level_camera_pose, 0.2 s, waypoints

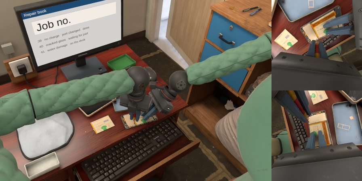R 71 803 646, -62 74 -25, -37 0 93, 13. L 27 766 607, 0 100 0, 95 0 -33, 13. Base. Camera 824, 3 71 70, 100 -4 0
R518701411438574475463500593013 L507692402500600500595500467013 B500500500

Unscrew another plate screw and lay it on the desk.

R518702411438575475463500593013 L507692402500600500595500467000
